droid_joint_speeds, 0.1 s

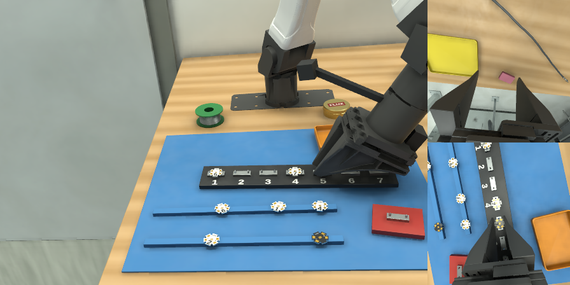R joints 32 23 110 65 114 -53, 325 -254 848, -3 -50 -86, -100 3 2, 19. L joints 1 23 75 80 89 -4, 398 297 948, 3 -1 -100, 8 100 -1, 75. Camera 885 -318 1240, -84 -13 -52, -9 99 -11

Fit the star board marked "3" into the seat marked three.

[-0.05, -0.14, -0.06, 0.14, 0.04, -0.07, 0.81, 0.00, 0.00, 0.00, 0.00, 0.00, 0.00, 0.00]
